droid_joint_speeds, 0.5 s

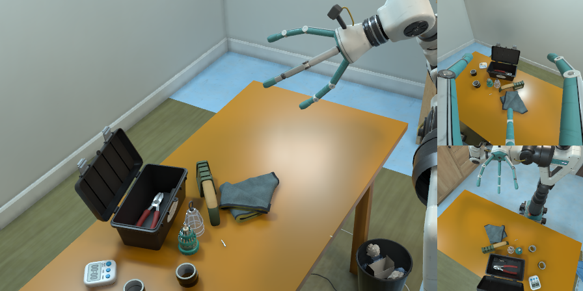R joints 5 77 62 140 -88 89 -33, 419 -299 433, 85 16 -50, -3 -93 -35, 175, tips 0 -96 200, 83 48 200, -83 48 200. Torso joints 255. Camera 132 695 1058, 33 -72 -62, -93 -35 -9

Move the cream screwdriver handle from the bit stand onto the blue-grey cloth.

[-0.08, 0.15, -0.17, 0.00, -0.07, -0.16, -0.01, 0.12, 0.000, 0.027, 0.000, -0.023, -0.014, 0.000, 0.023, -0.014, 0.000, 0.000]
